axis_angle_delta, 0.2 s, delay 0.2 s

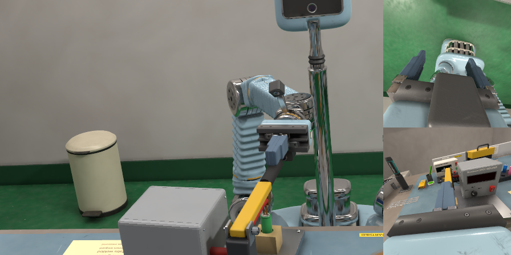R 603 -59 156, 99 -15 0, -15 -99 0, 0. L 424 203 38, 0 0 -100, 0 -100 0, 94. Camera 1651 78 606, -91 -24 -34, -21 97 -13

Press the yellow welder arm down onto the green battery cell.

right position: 0.6 -0.2 5.8; rotation: -0.19 0.95 -0.25 0.3; gripper: 0.0
left position: 0.0 0.0 0.0; rotation: 0.61 -0.79 -0.07 0.1
